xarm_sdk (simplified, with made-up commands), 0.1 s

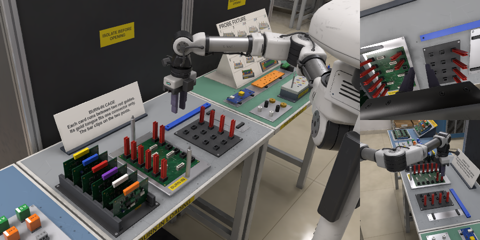R 760 75 131, 0 1 -100, 26 -96 -1, 29. Base. Camera -121 686 737, 70 -49 -52, -55 -83 5
arm.set_servo_cartesian([760.3, 75.1, 131.1, -179.4, -0.4, 15.3])
arm.set_gripper_position(220)
base.move(0.0, 0.0, 0.0)

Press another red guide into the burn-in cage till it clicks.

arm.set_servo_cartesian([773.4, 20.7, 127.1, -179.5, -0.4, 15.3])
